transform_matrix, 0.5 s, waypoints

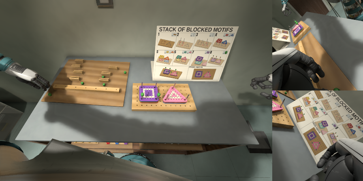R 556 -452 121, 8 9 -99, 71 69 12, 9, tips 18 30 107, 18 64 107, 7 43 74. L 356 569 84, 0 -1 -100, -17 98 -1, 25, tips 15 -27 125, 24 -67 125, 6 -67 125. Base. Head 14 55. Camera 159 18 520, 56 14 -82, 24 -97 0
right matrix: -0.698 0.711 0.084 0.556 0.716 0.692 0.090 -0.452 0.006 0.123 -0.992 0.121; gripper: 0.009; thumb: 0.018 0.030 0.107; index: 0.018 0.064 0.107; middle: 0.007 0.043 0.074
left matrix: -0.985 -0.173 0.001 0.356 -0.173 0.985 -0.013 0.569 0.002 -0.013 -1.000 0.084; gripper: 0.025; thumb: 0.015 -0.027 0.125; index: 0.024 -0.067 0.125; middle: 0.006 -0.067 0.125
base: 0.000 0.000 0.000
head: 0.244 0.960

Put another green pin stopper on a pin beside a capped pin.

right thumb: 0.018 0.029 0.107; middle: 0.007 0.044 0.073
left matrix: -0.986 -0.169 0.001 0.354 -0.169 0.986 0.002 0.571 -0.001 0.001 -1.000 0.025; gripper: 0.024
head: 0.243 0.960
